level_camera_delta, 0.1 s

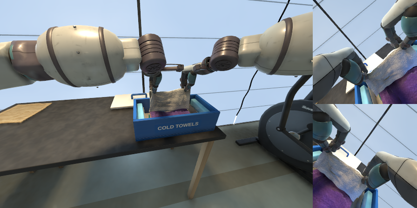R 162 200 553, -5 95 29, -34 -29 90, 0, tips 21 51 152, 28 71 155, 5 69 154. L -11 199 524, -6 95 29, 2 29 -96, 0, tips 21 -51 152, 27 -69 154, 5 -67 154. Base. Head -11 29. Camera 409, 0 48 88, 100 0 0

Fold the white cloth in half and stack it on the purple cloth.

R497499517502500500500t504529487i501477490m501491495 L497499517502500500500t504472487i502521491m501509496 B500500500 E500500
